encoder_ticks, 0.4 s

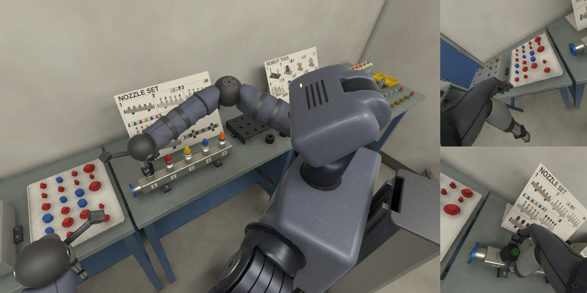R joints 103 -3 -105 77 74 -95 117, 569 55 125, 0 0 -100, 79 -62 0, 33, tips 15 22 124, 24 70 126, 6 70 125, -10 43 56, -22 42 51. L joints 23 64 4 121 63 -93 26, 471 389 168, 0 0 -100, -100 0 0, 96, tips 15 12 123, 21 -106 124, 4 -106 125, -13 -107 122, -28 -104 102. Torso joints 646. Base. Camera 56 359 761, 40 -60 -70, -83 -56 1
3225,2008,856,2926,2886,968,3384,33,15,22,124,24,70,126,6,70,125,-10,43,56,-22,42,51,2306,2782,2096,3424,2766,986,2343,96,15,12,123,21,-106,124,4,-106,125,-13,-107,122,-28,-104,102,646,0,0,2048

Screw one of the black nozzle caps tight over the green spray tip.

3158,1966,934,2830,2847,835,3465,18,18,41,120,22,57,123,6,61,122,-10,43,56,-21,41,52,2305,2782,2097,3424,2766,986,2343,96,15,12,123,21,-106,124,4,-106,125,-13,-107,122,-28,-104,102,646,0,0,2048
